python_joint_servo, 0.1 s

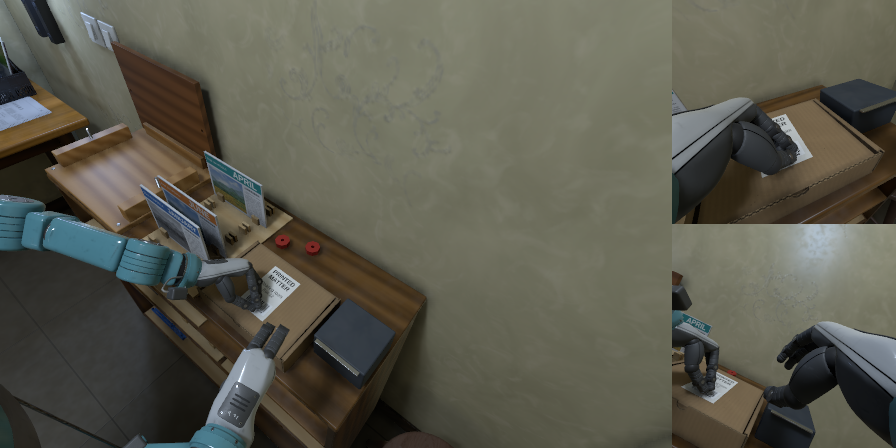R joints 60 67 -95 133 -42 -46 123, 451 -153 184, 56 47 -68, 73 9 67, 40, tips 15 19 124, 21 74 125, 4 74 125. L joints 47 23 -68 98 11 -55 93, 518 -17 71, 13 -55 -83, -99 -12 -7, 0, tips 14 -39 123, 21 -48 125, 5 -48 123. Torso joints 362. Base. Camera 350 -372 700, 51 47 -72, 72 -70 6
right.servo_j([1.052, 1.178, -1.662, 2.321, -0.730, -0.799, 2.152])
right.gripper.move(0.040)
right.move_thumb(0.015, 0.019, 0.124)
right.move_index(0.021, 0.074, 0.125)
right.move_middle(0.004, 0.074, 0.125)
left.servo_j([0.820, 0.402, -1.192, 1.716, 0.196, -0.951, 1.619])
left.gripper.move(0.000)
left.move_thumb(0.014, -0.039, 0.123)
left.move_index(0.021, -0.048, 0.125)
left.move_middle(0.005, -0.048, 0.123)
torso.move(0.362)
base.move(0.000, 0.000, 0.000)

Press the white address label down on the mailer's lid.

right.servo_j([1.053, 1.179, -1.662, 2.323, -0.729, -0.800, 2.151])
left.servo_j([0.829, 0.422, -1.177, 1.773, 0.213, -0.997, 1.614])
left.gripper.move(0.021)
left.move_thumb(0.014, -0.021, 0.124)
left.move_index(0.024, -0.070, 0.127)
left.move_middle(0.004, -0.067, 0.126)
